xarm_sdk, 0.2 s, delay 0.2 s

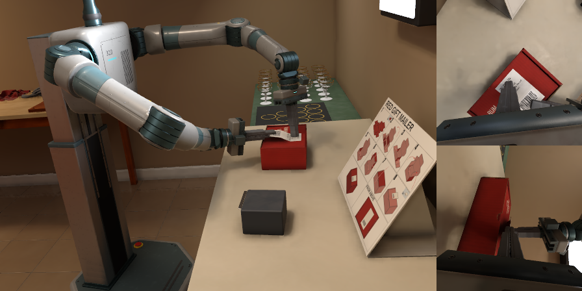R 655 83 105, 80 58 -13, 14 2 99, 0. L 735 102 99, 8 -11 -99, -57 -82 5, 0. Base. Camera 948 -1344 632, -31 88 -36, 95 29 -11
right.set_servo_cartesian([654.6, 83.4, 104.7, 97.2, -3.8, 125.6])
right.set_gripper_position(1)
left.set_servo_cartesian([735.4, 101.7, 98.6, 177.2, -7.6, -34.3])
left.set_gripper_position(0)
base.move(0.0, 0.0, 0.0)

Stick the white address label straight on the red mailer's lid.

right.set_servo_cartesian([652.8, 83.5, 104.4, 97.2, -3.8, 125.7])
right.set_gripper_position(94)
left.set_servo_cartesian([736.1, 102.8, 90.7, 177.2, -7.5, -34.2])
base.move(-0.1, 0.0, 0.0)
